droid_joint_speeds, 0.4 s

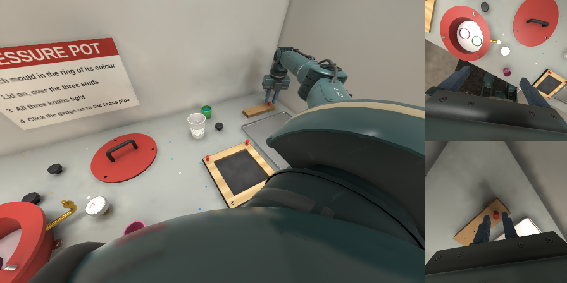R joints 74 69 -73 29 84 -86 6, 392 -721 51, -1 -1 -100, -72 -70 1, 26. L joints 134 34 -103 99 -53 97 -117, 395 133 338, 0 0 -100, 0 -100 0, 110. Torso joints 387. Base. Head -42 47. Camera 88 -53 465, 51 -46 -73, -67 -74 0

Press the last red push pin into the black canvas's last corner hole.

[-0.08, -0.03, 0.02, -0.05, 0.04, 0.07, -0.02, 0.77, 0.00, 0.00, 0.00, 0.00, 0.00, 0.00, 0.00, 0.00, 0.000, 0.000, 0.000, 0.000, 0.00, 0.00]
